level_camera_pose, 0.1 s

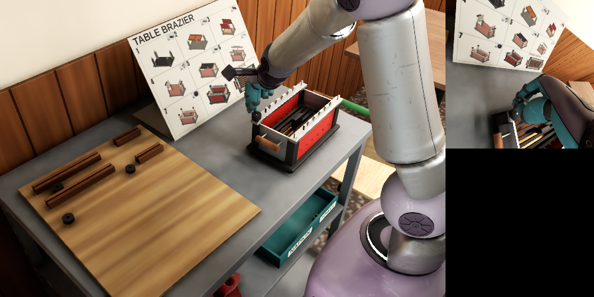R 78 607 853, -1 100 0, -19 -1 98, 0, tips 25 53 118, 22 58 126, 7 54 123, -10 43 56, -22 42 51. Base. Camera 738, 0 65 76, 100 0 0
R519652463499600500481499598000t500500500i500500500m500500500r500500500l500500500 B500500500

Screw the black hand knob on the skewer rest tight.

R520652463500600500481500598000t495515492i498480492m498489494
